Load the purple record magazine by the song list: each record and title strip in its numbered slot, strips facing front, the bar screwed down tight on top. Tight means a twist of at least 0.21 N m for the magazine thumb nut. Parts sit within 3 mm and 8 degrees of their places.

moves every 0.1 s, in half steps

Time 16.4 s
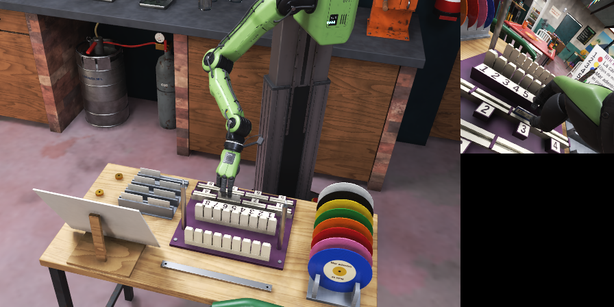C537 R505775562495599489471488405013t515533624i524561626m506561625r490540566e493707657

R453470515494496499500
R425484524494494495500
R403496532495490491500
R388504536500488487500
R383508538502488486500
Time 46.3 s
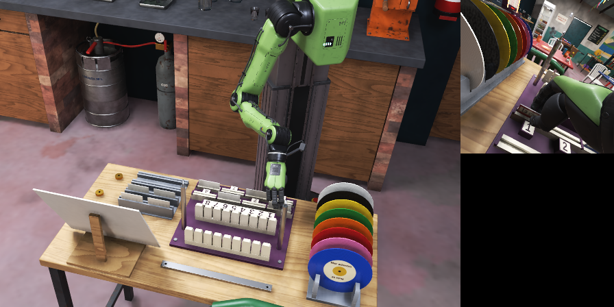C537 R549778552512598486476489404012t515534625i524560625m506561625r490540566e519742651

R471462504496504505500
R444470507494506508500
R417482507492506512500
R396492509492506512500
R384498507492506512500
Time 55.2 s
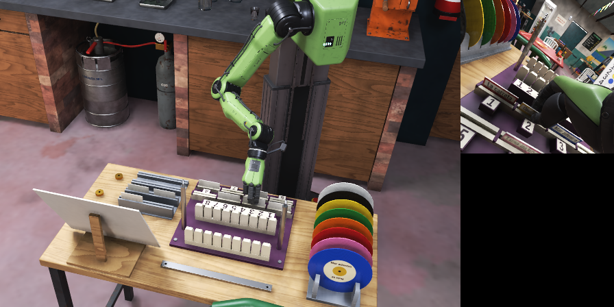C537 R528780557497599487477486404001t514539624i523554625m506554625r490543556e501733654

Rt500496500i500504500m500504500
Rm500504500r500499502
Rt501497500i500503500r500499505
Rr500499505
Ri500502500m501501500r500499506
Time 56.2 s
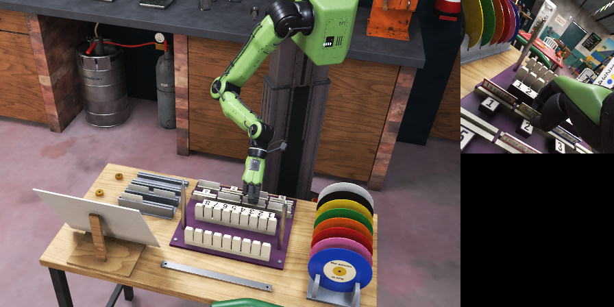C537 R528779557497599487477486404012t515533624i523560625m507560625r490540565e501733654

R477462502494502504500
R454466505491500505500
R425476505489500504500
R402488501490498502500
R387498496495496502500
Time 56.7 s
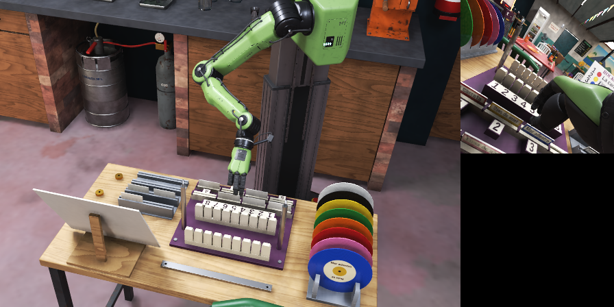C537 R512771557493597479478478405012t515533624i523560625m507560625r490540566e481714653

R381502490500496500500
R379504490504496500500
R378506487508494497500
R377506489511496496500
R376504495512496497500
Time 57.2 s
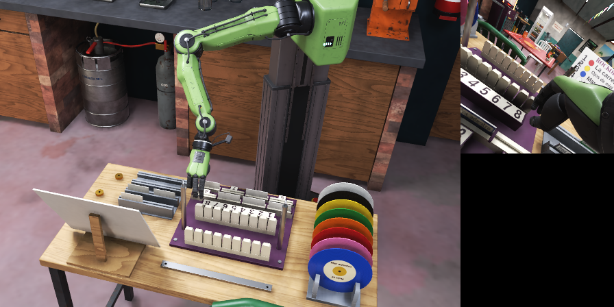C537 R479772554496598483482482403012t515533624i523560625m507560625r490540566e468682640

R377500502512498497500
R379498514511498496500
R382496526511498496500
R385492537510500498500
R396490542506502501500
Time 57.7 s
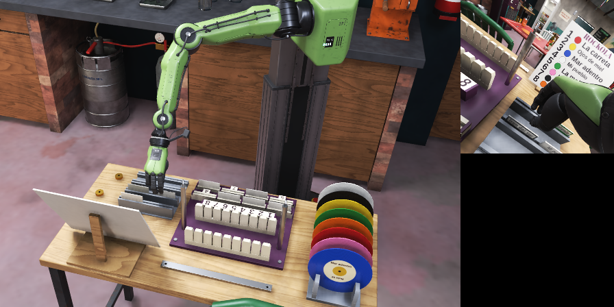C537 R446771559500600493484493402012t515533624i523560625m507560625r490540566e468674635

R411492544
R428498541500504504500
R450504532498506508500
R477514516495506511500
R496520505495506511500
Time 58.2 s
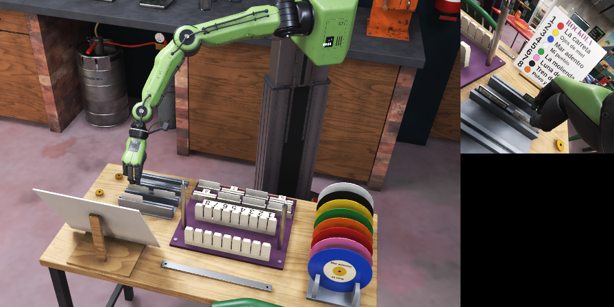C537 R429772568495600492480491402012t515533624i523560625m507560625r490540566e467679640

R504514500
hold
hold
hold
R499506502496502503500
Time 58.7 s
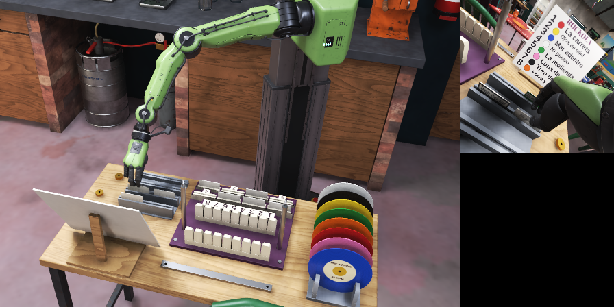C537 R429774568492599491479490403012t515533624i523560625m507560625r490540566e467680641

R499516502493502506500
R499522502492502507500
R499524502491502505500
R502522501494502504500
R502518501494502504500
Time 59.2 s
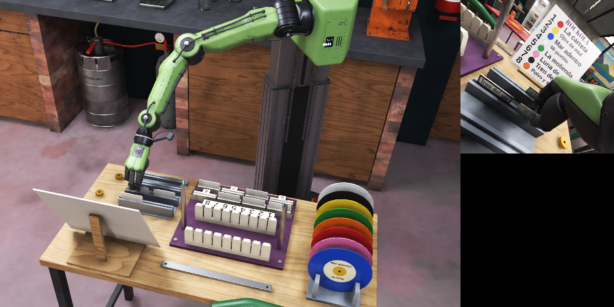C537 R429778568488598485478483404012t515533624i523560625m507560625r490540566e469689646

hold
R502502501
hold
hold
Rt500504500i500497500m500497500
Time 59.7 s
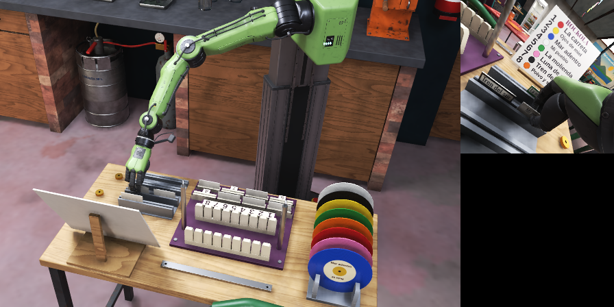C537 R429780568486598483477481405012t515533624i523560625m507560625r490540566e470691647

Rt500505500i500496500m500496500
R500500500t500505500
Rt500505500i500496500m500496500
Rt500504500i500496500m500496500
Rt500505500i500496500m500496500
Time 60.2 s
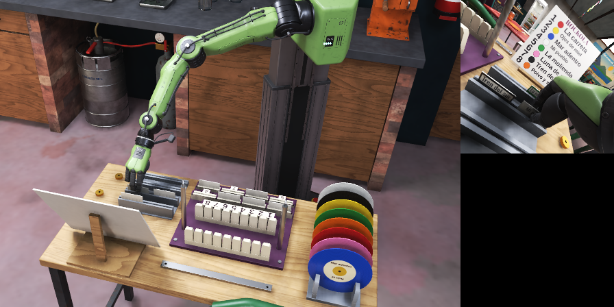C537 R429780568486598483477481405002t515539625i524556625m507556625r490540566e470692647

Rt500499500i500495500m500501500
Rt501507498i499498499m499498499
Rt502514495i499496498m499495497r500500497
Rt502520492i498494496m499492496
R500498500t502518493r500500497
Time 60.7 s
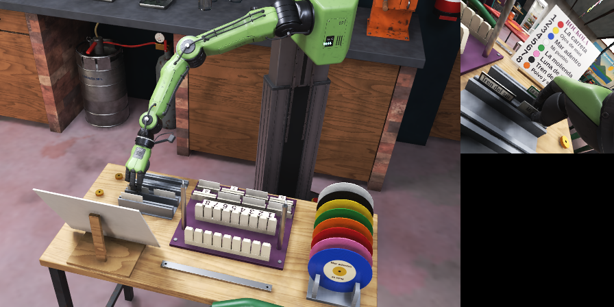C537 R429780568486598483477481405000t515541624i524554625m506554625r490541564e470692647

R499484497505500498500i498492497m500492496r500500497
R501468494510498498500
R509458480511498496500r500500497
R522454468510496494500r500501497
R545464457507496494500
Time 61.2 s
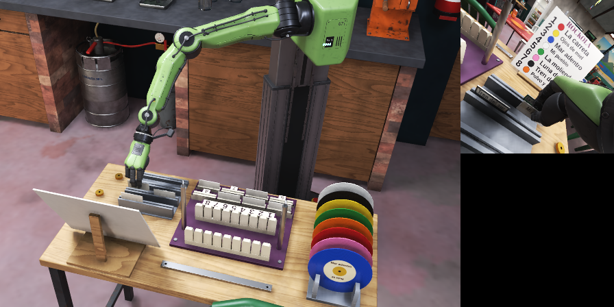C537 R431772565490599490479488403000t515542624i523554625m507554625r490541560e467679640

R569478453504494495500r500501497
R583492459503494495500
R586498467500494496500
R584500477500494496500r500501499
R578500484499494497500
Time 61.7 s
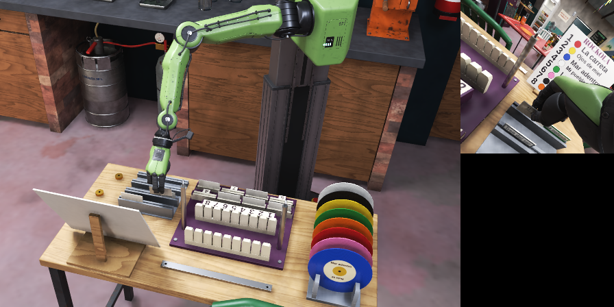C537 R452770555495600492483491402000t515542624i523554625m507554625r490542557e468671631

R572502492501496498500
R568502497499496497500
R565504502
R565504508500498500500
R565508517
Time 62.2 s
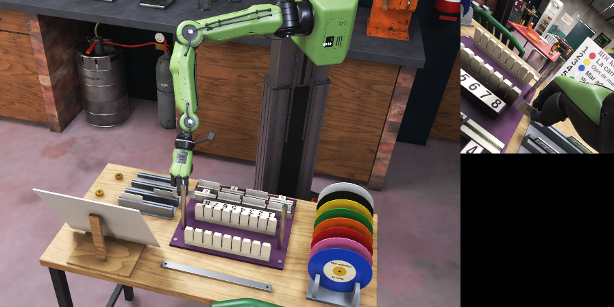C537 R471771554496600492486491401000t515542624i523554625m507554625r490543556e469670630

R563510525501502503500
R558510536499506506500
R548508543499510511500
R537502539499510511500
R525502532500510509500
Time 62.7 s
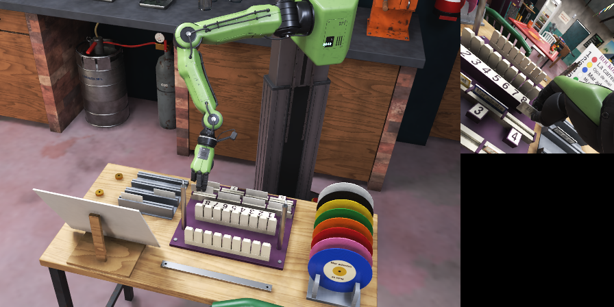C537 R484773563489599492482490402000t515542624i523554625m507554625r490543556e468674635

R511508519498506504500
R504514506496502500500
R500512500
hold
hold
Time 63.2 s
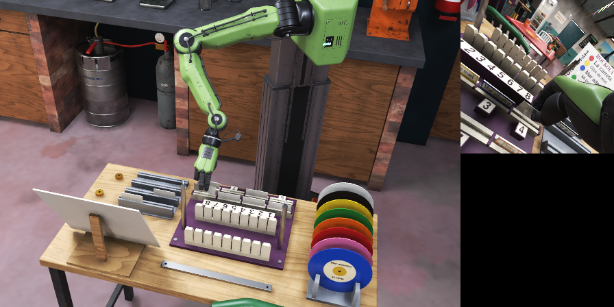C537 R486775566486599490478487403000t515542624i523554625m507554625r490543556e468683643

hold
R499502502
R499506502
R501510503
R501510503
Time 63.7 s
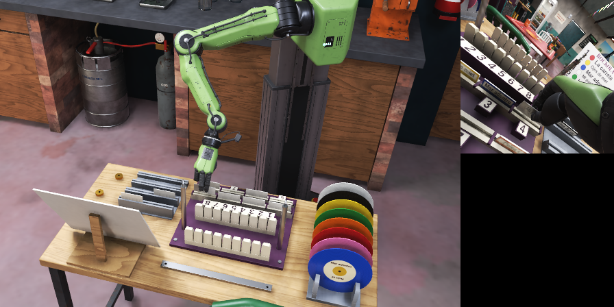C537 R486776566487599490478487403000t515542624i523554625m507554625r490543556e468685645

R500510500499500502500
R500512500
R502512501
R502510501498500499500
R500508500
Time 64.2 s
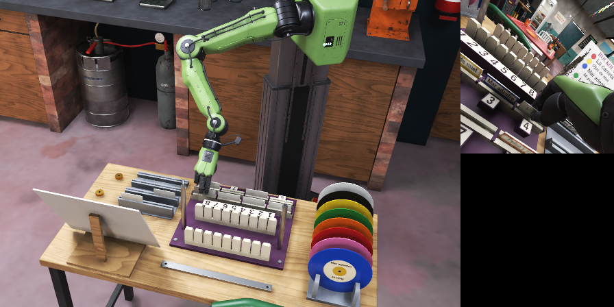C537 R486779567486598490478487403000t515542624i523554625m507554625r490543556e470692649

R500504500
R502500501500500500500
R502500501
hold
hold
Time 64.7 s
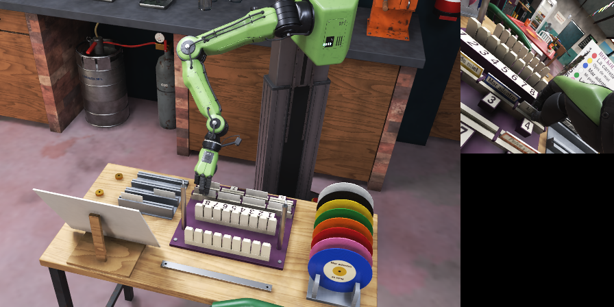C537 R486780567486598489478487403000t515542624i523554625m507554625r490543556e470693650

hold
Rt501508497i499496498m499496498
Rt499500500i500499500m500499500
Rt500498500i500502500m500502500
Rt500498500i500503500m500503500
Rt500497500i500504500m500504500
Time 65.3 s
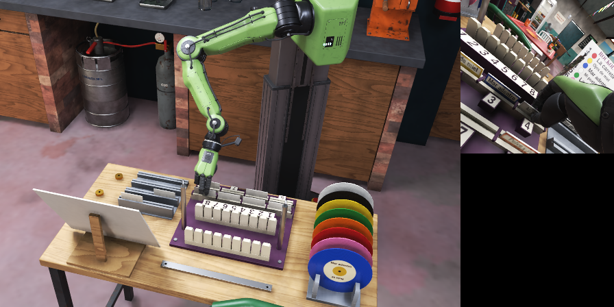C537 R486780567486598489478487403001t515539624i523555625m507556625r490543556e470693650

Rt500494500i500505500m500505500r500499502
Rr500499505
Rr500497506
Rm499501500r500498506
Rr500499505
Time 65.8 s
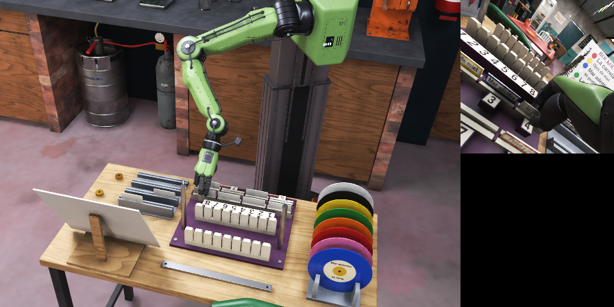C537 R486780567486598489478487403012t515534624i523560625m507561625r490540563e470693650

hold
R500498500
R500492500r500500501
R500480500502500501500
R499470497
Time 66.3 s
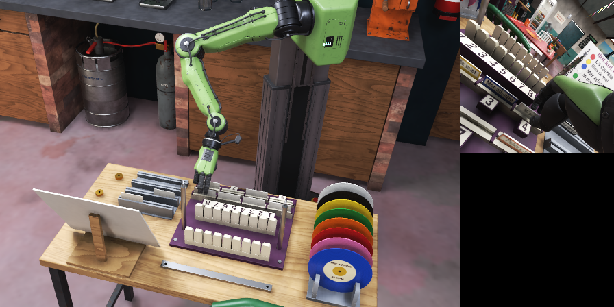C537 R486777567486599490478487403012t515533624i523560625m506561625r490540566e469689648

R494468493504500500500
R481476480504498495500
R459488461503494488500
R439498456504492482500
R428500466506492478500
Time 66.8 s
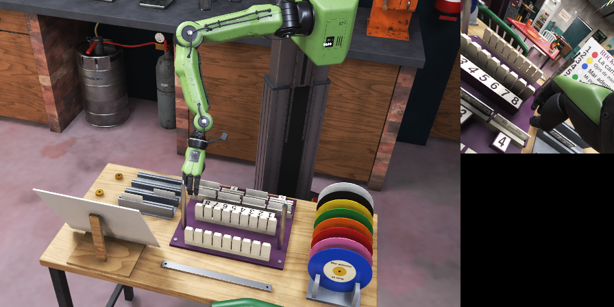C537 R478773560494600493481492402012t515533624i523560625m506561625r490540566e468671632

R422498483508492479500
R421494498508494479500
R426490512505494480500
R431488520504496482500
R443492522501500487500
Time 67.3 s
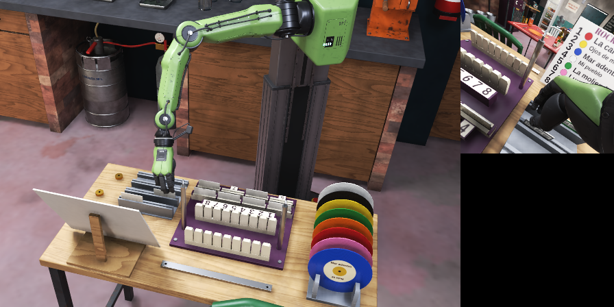C537 R456771560515599499486501401012t515533624i523560625m506561625r490540566e468671631

R458502520499504497500
R476510513499508506500
R493514506499508511500
R504512502499506511500
hold
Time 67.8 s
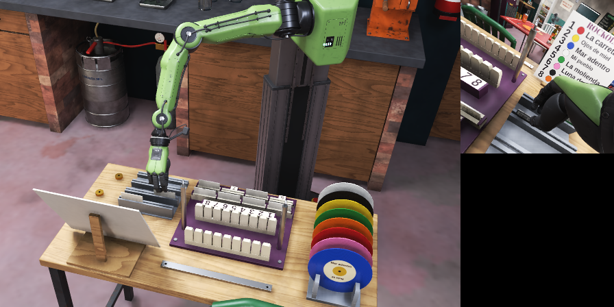C537 R452774563509600497480499402012t515533624i523560625m506561625r490540566e468673634

hold
hold
R500506500496504505500
R499514502492506512500
R500520504490506513500
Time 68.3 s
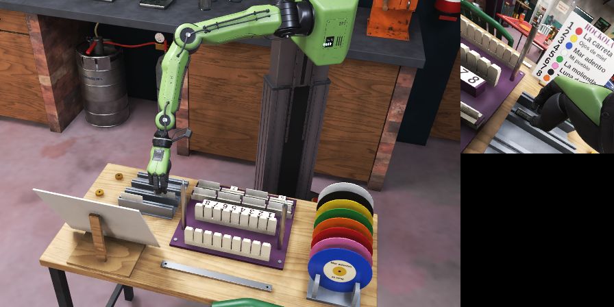C537 R452776563504600494478495403012t515533624i523560625m506561625r490540566e467675636

R501524503487504509500
R501524503489504506500
R502518501492502503500
R501510498
hold
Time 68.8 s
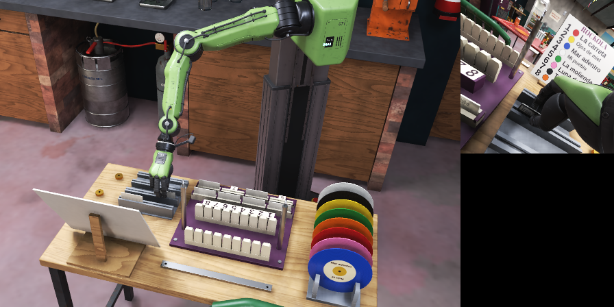C537 R452780563500599486476486404012t515533624i523560625m506561625r490540566e468685644

R500500500
hold
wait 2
Rt500505500i500496500m500496500
hold
Rt500505500i500495500m500496500
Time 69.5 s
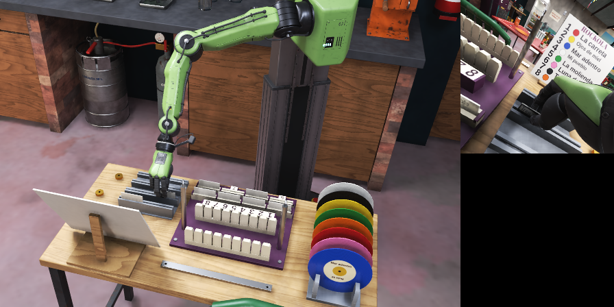C537 R452780563500599486476487404006t515537625i523558625m506558625r490540566e468685644

Rt500505500i500495500m500496500
Rt500505500i500495500m500496500
Ri500495500m500496500
Rt500501499i500499499m500498500
Rt501508497i499496498m500498499r500500499
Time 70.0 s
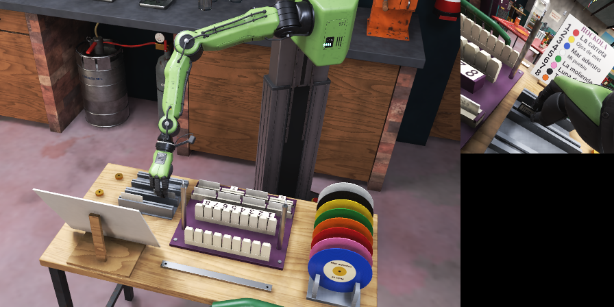C537 R452780563500599486476487404000t515539625i524554626m506554625r490540566e468685644

Rt502515494i498494497m500496497r500500497
Rt502520492i498491497m499494496
R500492500501500498500m499493496r500500497
R498482499506500496500t502517494r500500497
R498474499512496493500
